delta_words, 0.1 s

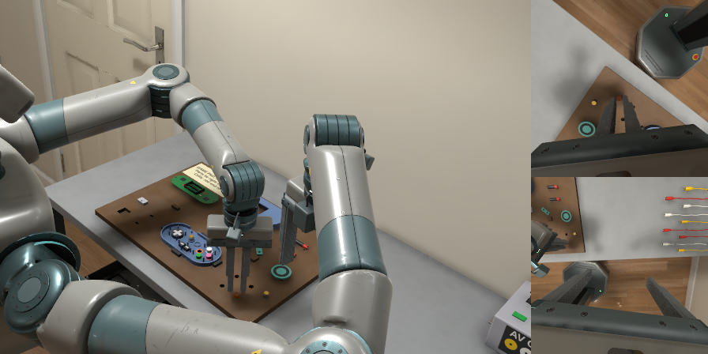R 120 667 746, 0 100 0, 59 0 -81, 128. L -2 896 978, 0 100 0, -100 0 -3, 16. Base. Camera 945, 3 54 84, 100 -6 0

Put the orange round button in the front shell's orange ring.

R right 0 tipaway 0 L down 2 tipaway 0 B500500500
